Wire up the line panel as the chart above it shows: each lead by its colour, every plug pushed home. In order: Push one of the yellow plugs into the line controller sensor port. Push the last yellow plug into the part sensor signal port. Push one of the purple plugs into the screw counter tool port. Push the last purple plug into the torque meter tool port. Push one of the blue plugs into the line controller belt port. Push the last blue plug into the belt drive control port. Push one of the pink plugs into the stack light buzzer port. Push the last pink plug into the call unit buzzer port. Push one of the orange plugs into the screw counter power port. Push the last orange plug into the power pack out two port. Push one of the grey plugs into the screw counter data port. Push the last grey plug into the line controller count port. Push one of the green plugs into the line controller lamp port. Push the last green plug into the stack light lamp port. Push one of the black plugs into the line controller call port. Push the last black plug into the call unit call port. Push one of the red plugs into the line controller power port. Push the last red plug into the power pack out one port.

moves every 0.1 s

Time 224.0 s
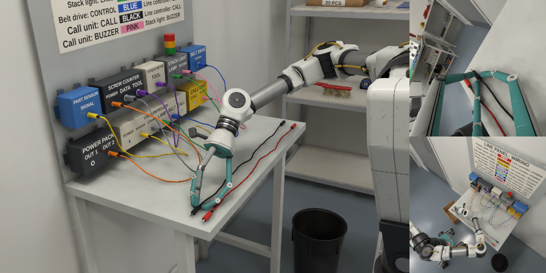C524 R493638465464564432530577557016t500485700i513506699m487505699e596572555

Rm500503500
Ri500503501
Rm499504501
Ri500504502m500505501
Rt500491500i482492493m519492493
Rm519493493
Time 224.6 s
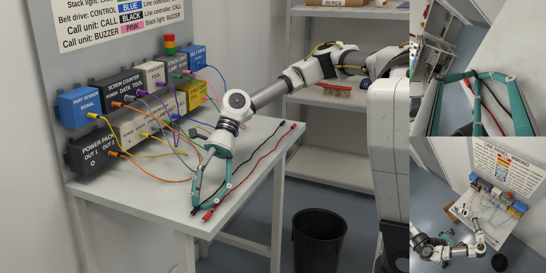C524 R493638465464564432530577557012t500479700i508502697m493502697e596572555

Ri487495494m513495495
Ri488500496m510500497
hold
hold
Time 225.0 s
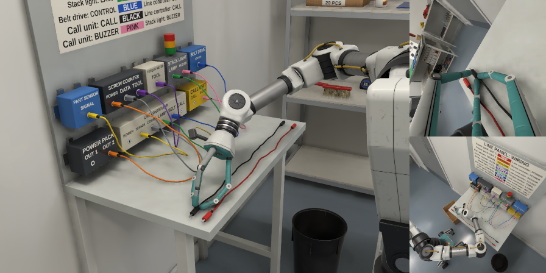C524 R493638465464564432530577557013t500476700i507501697m492501697e596572555

hold
hold
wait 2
R500492498
R500485499e502490502
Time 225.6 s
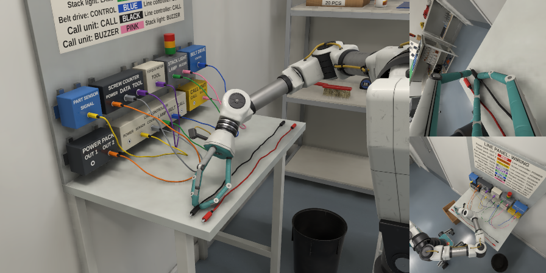C524 R493638465464564432530577557013t500476700i507502697m492502697e596572555

R498476503500502500500
R497469510500504500500
R494462519500507500500
R494457527500510500500
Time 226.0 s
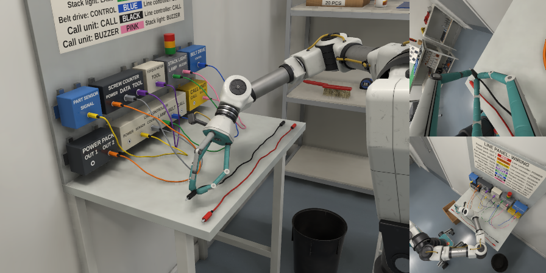C524 R491627469460564434533577555013t500476700i507502697m492502697e598566556

R498456536500514500500
R505457544500518500500
R515461551500521500500
R523466554500523500500e562478500
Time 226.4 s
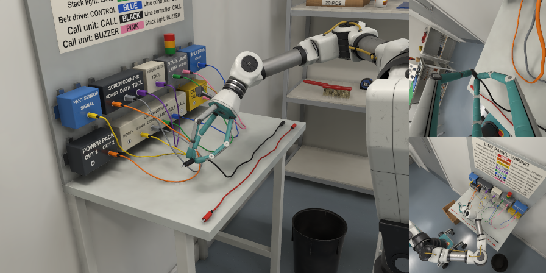C524 R492613485447564444544577547013t500476700i507502697m492502697e610558558

R528473555500524500500e564480496
R531479556500525500500e564487492
R532485557500525499500
R533490558500525499500
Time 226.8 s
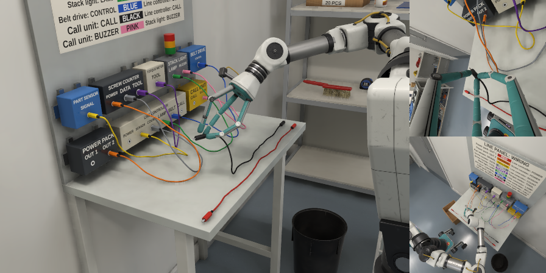C524 R501607506434564461555577532013t500476700i507502697m492502697e632552557

R533493558500524500500
R532495558501524500500
R533497557501524500500
R532498557500525499500
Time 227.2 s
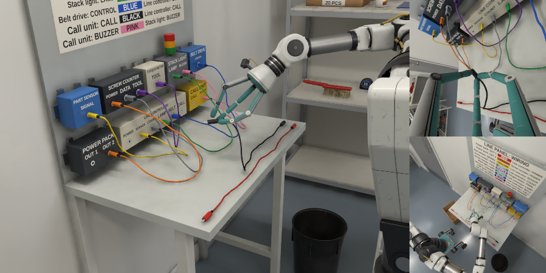C524 R509606525426564479561577518013t500476700i507502697m492502697e650554552

R532500558500525499500
R531502558500525499500
R530504557501525500500
R528508557501525500500
